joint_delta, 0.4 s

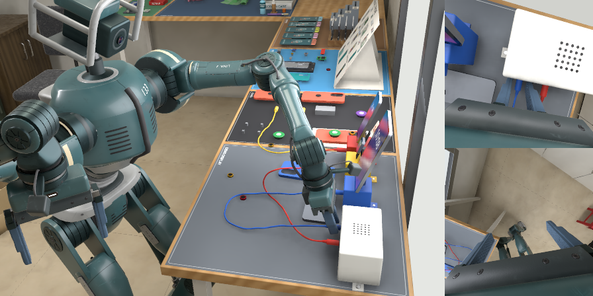R joints 149 70 -119 95 -69 115 -125, 375 -420 314, 0 -1 -100, -50 -86 1, 110. L joints 100 18 -115 70 -91 66 -107, 615 126 46, 29 10 -95, 32 -95 0, 28. Torso joints 330. Base. Camera 936 -747 818, -50 69 -51, 83 55 -7

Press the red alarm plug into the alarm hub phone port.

R500500500499500500500500 L513468518469519529492500 B500500500
